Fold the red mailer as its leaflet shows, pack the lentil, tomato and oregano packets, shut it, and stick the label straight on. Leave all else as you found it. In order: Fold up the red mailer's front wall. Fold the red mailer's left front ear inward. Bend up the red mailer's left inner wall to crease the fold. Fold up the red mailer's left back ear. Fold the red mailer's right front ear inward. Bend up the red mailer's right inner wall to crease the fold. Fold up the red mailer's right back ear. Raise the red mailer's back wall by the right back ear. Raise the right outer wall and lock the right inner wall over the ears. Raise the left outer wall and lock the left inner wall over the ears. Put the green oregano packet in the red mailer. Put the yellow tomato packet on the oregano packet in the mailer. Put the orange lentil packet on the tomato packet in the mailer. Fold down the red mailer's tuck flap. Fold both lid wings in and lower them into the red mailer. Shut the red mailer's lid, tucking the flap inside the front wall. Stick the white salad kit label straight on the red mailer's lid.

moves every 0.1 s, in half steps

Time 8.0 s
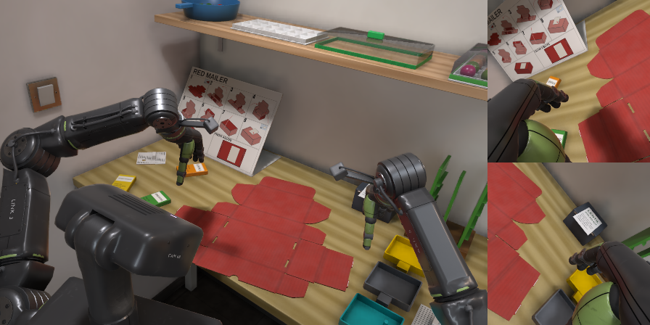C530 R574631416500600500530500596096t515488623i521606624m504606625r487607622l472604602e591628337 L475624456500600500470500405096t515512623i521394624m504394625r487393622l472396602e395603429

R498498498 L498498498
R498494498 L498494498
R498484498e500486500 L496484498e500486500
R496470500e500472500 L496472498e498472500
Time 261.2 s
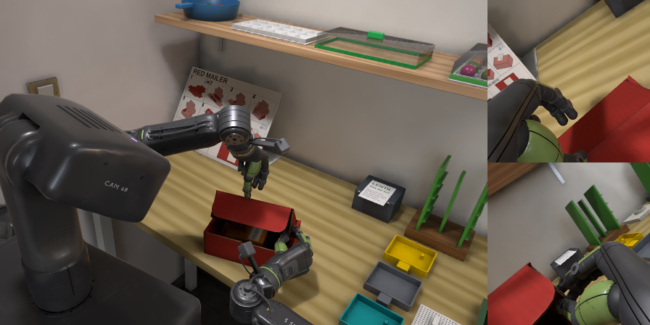C530 R536650431506512599597475498000t515537624i524553626m506548624r490543556l478541551e564653333 L514631448497600494454493412039t515481624i524427625m507427625r490460566l479461560e431605435

R498498500t500499500i500501500m500501500e494506494
Rt500498500i500503500m500503500
Rt500496500i501505500m499505500 Lt501496500
Rt500489499i500514499m500516500r500499502l500499502 Lt501496500
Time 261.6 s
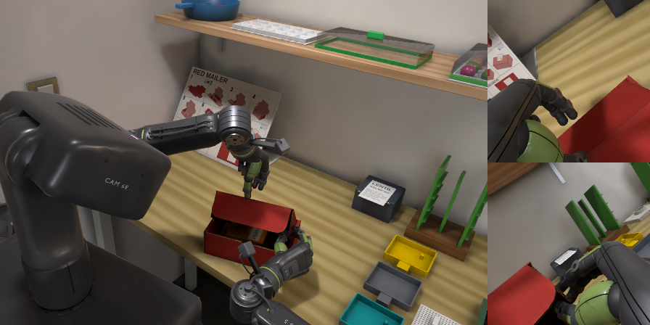C530 R536650431506513599597475498006t515533624i524556626m506552624r490543556l478541551e563654332 L514632448497600494454493412040t515481625i524427625m507427625r490460566l479461560e430605435

Rt500484500i500517499m500518501r500498506l501498505 Lt501495500
Rt500491500i499512499r500499504l500499504
Rm500507501r500498506
Rt500502500r500499505l500500502 Lt501494499
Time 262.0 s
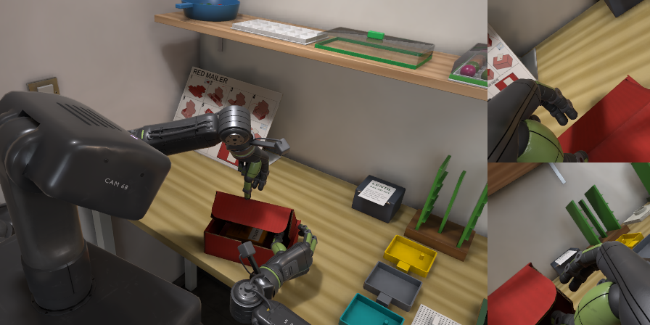C530 R536650431505513599597475498033t515522624i523570625m506569625r490541563l478540555e563654332 L514632448497600494454493412039t515481625i524427625m507427625r490460566l479461560e430605435

Rm500501500r500498503
R498498498r500500502
Rl500500502e494512496 Lt501494499
R496496496
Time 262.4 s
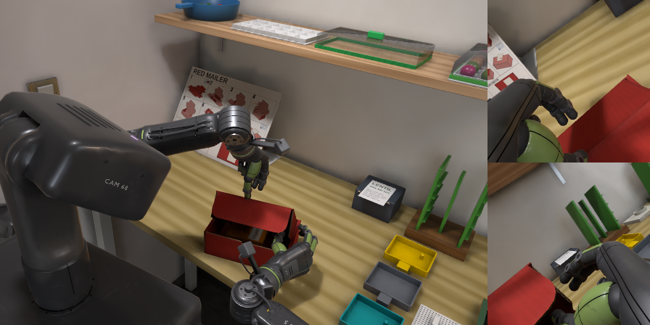C530 R536650431505513599597475498032t515523624i523570625m506570625r490540565l478540558e563655332 L514632448497600494454493412038t515480624i524427625m507427625r490460566l479461560e430605435

hold
R494496496l501500501
R493496491496500502500i500499500
R487496481490500505500
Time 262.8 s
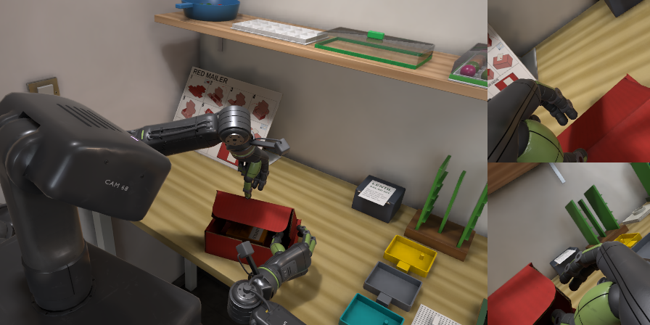C530 R535649429505515599597476499031t515523624i523570625m506570625r490540566l479540559e563656331 L514632448497600494454493412037t515479624i524427625m507427625r490460566l479461560e430605435

R486494475485500507500l500499501 Lt500496500
R484494471483500509500
R486494469481500509500e493512489
R498492470479492508500e506504472
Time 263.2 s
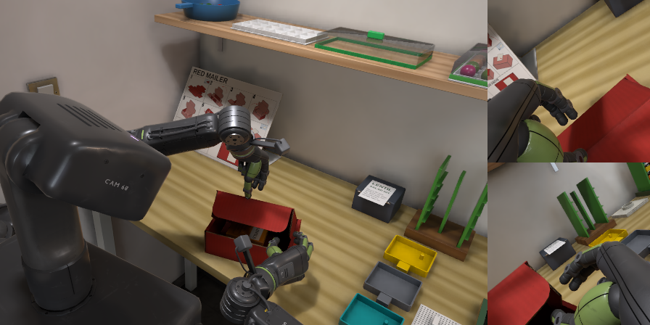C530 R532649423503528596598482502031t515523624i523569625m506570625r490540566l479539560e562657330 L514632448497600494454493412037t515479625i524427625m507427625r490460566l479461560e430605435

R512490473479482508500e531476456
R530486474479474506500e555448436
R544484475479466506500e565422413 Lt500497499
R550484478480462504500e562406402
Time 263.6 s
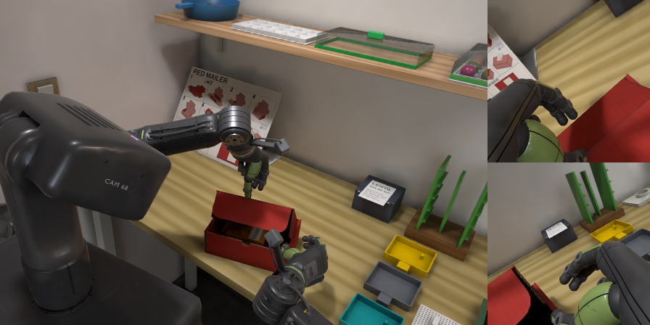C530 R539647417481542589596489525031t515523624i523569625m506570625r490540566l479539560e572647316 L514632448497600494454493412037t515479624i524427625m507427625r490460566l479461560e430605435

R550482482480460500500
R547476494481458492500
R548468508481456484500
R547466520482456479500
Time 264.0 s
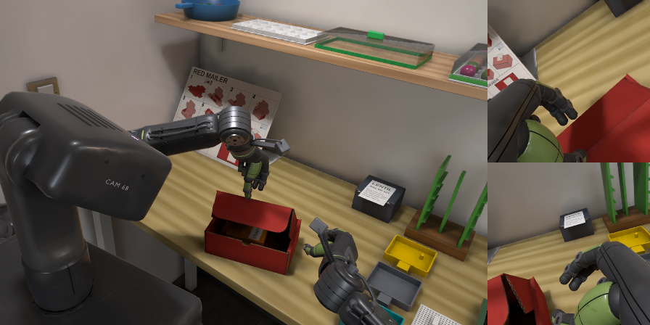C530 R549643416460557572582488556031t515523624i523569625m506570625r490540566l479539560e580628300 L514632448497600494454493412037t515479624i524427625m507427625r490460566l479461560e430605435

R546464526482456475500 Lt501497500
R544464525484456473500
R540464525486456473500
R533468521488460477500
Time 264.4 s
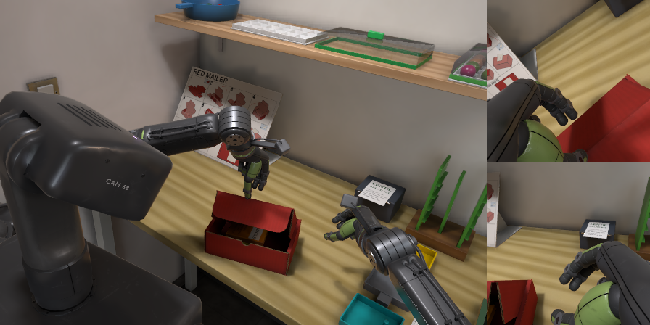C530 R559636421452572550557482580031t515523624i523569625m506570625r490540566l479539560e582617301 L514632448497600494454493412038t515479624i524427625m507427625r490460566l479461560e430605435

R523476516489470483500
R511486509493482487500
R502492504496492494500
R498496500
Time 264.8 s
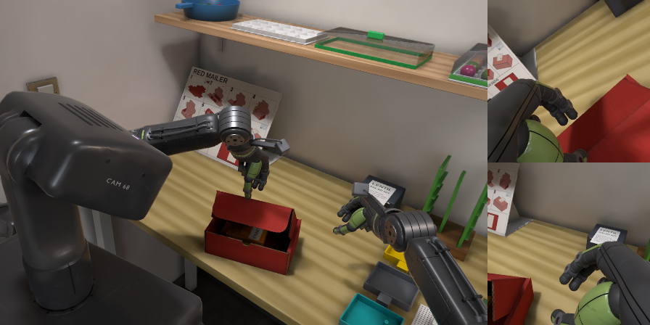C530 R562634423452578541546483587031t515523624i523569625m506570625r490540566l479539560e582615306 L514632448497600494454493412038t515479624i524427625m507427625r490460566l479461560e430605435

hold
hold
L496500500496496500500
L494498500494490502500
L494494498490482503500
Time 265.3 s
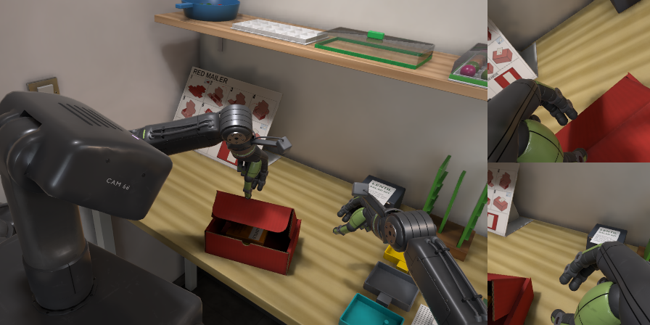C530 R562634423452578541546483587031t515523624i523569625m506570625r490540566l479539560e582615306 L514632448496599490459489410036t515477624i524427625m507427625r490460566l479461560e431605435

L492492493488478505500t501498500
L489496491490484505500
L485502491494492502500t500501501
L483506489504496498500t500502501
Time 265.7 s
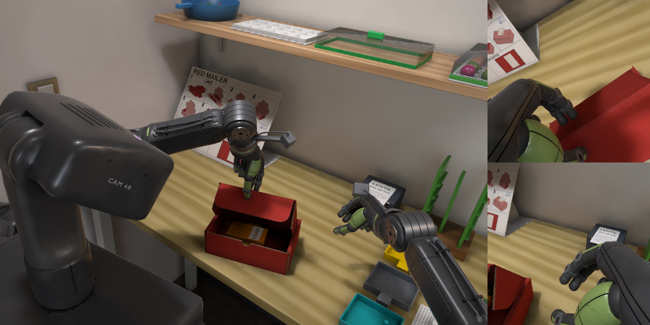C530 R562634423452578541546483587031t515523624i523569625m506570625r490540566l479539560e582615306 L512632446495599484468483407035t516477625i524427625m507427625r490460566l479461560e433604435

L485508487510498497500t499503500
L489506489514500495500
L493504491512500495500t499502500
L494502494508500499500t499502500
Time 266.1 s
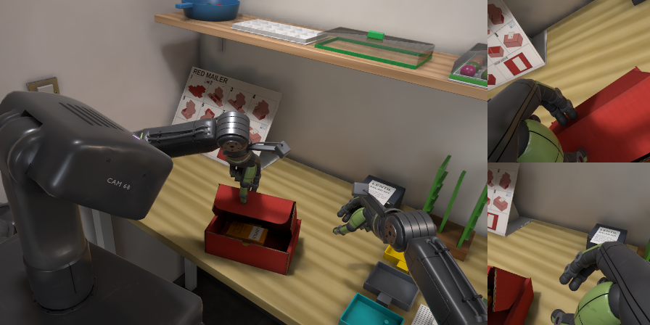C530 R562634423452578541546483587031t515523624i523569625m506570625r490540566l479539560e582615306 L510633445498600493469493405038t515479624i524426626m507426625r490460566l479461560e430606436

hold
hold
L496502498504500498500m499501501
L494506498510502495500i499501500
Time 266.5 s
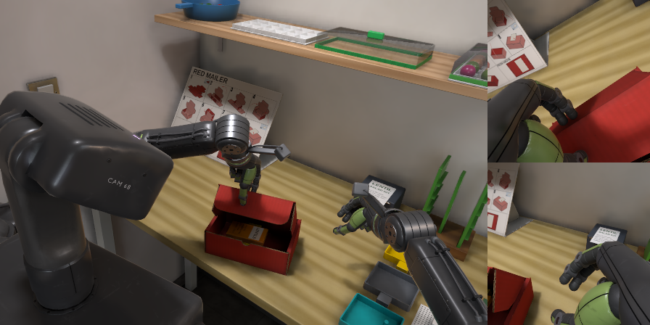C530 R562634423452578541546483587031t515523624i523569625m506570625r490540566l479539560e582615306 L510634445499600496468496405039t515480624i524426626m506426625r490460566l479461560e430606436

L492510493519502493500
L490512493527500492500
L493512491529500492500t500499500i500501500e488502503
Re500498502 L493512491529500490500
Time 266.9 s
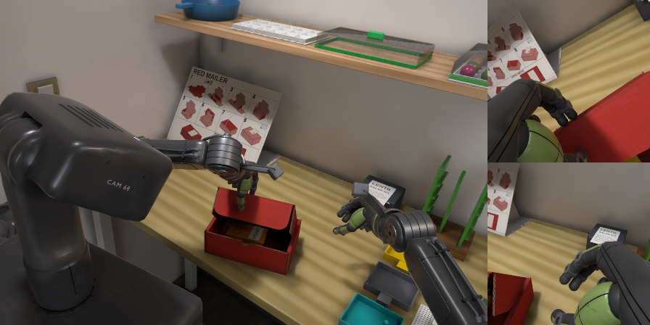C530 R562634423452578541546483587031t515523624i523569625m506570625r490540566l479539560e582615306 L510636444505599514468515406038t515480624i523427626m506427626r490460566l479461560e427608437

L495512490529500490500i501500500
L495512490529500490500m501500499
L495516490531500490500
L495516490531500490500
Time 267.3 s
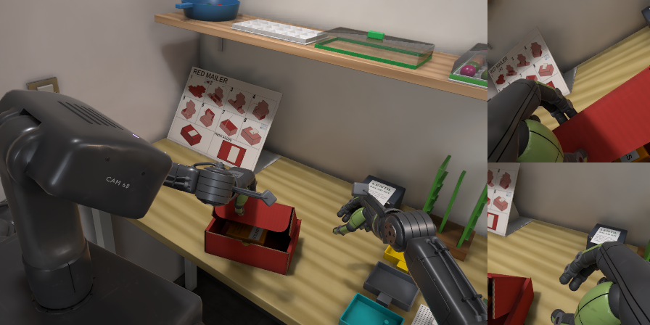C530 R562634423452578541546483587031t515523624i523569625m506570625r490540566l479539560e582614306 L509638443511594533470535411038t515480624i524427626m507427625r490460566l479461560e426609437

L495516490529500490500
L493518489529500490500
L495518488531500490500
L495520490531500490500m499501500
